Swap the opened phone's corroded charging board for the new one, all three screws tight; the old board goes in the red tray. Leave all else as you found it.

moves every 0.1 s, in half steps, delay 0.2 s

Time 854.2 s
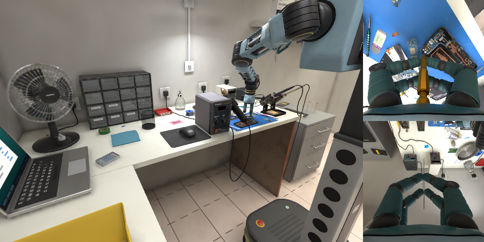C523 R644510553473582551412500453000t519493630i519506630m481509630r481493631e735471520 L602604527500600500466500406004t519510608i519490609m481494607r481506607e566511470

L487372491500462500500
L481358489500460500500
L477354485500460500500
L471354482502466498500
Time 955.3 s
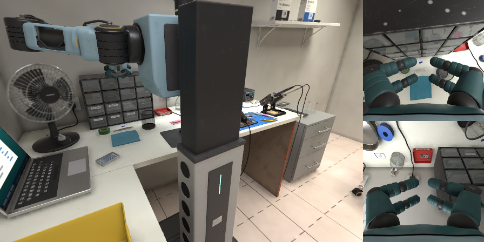C523 R480545530473583548412499452013t519485609i519515610m481515609r481485609e570490521 L415538500479577561594500533020t519518609i519482609m481482609r481518609e381490406

hold
hold
hold
hold
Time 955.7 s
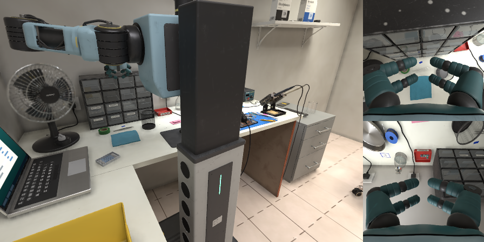C523 R484540524472582550412500452013t519485609i519515610m481515609r481485609e571489520 L415538500479577561594500533020t519518609i519482609m481482609r481518609e381490406

hold
hold
hold
hold
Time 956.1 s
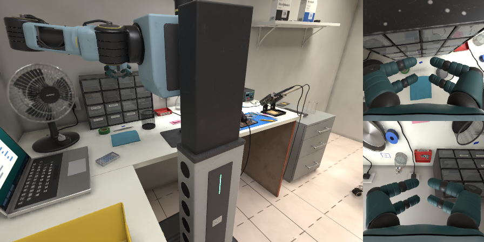C523 R484540524473582550412500452013t519485609i519515610m481515609r481485609e571488520 L415538500479577561594500533020t519518609i519482609m481482609r481518609e381490406

hold
hold
hold
hold
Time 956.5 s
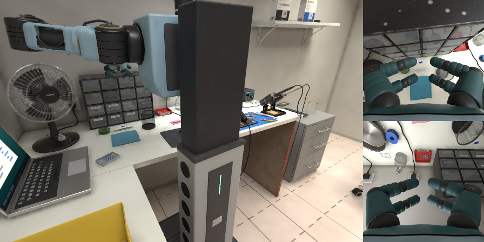C523 R484540524473582550412500452013t519485609i519515610m481515609r481485609e571488520 L415538500479577561594500533020t519518609i519482609m481482609r481518609e381490406

done
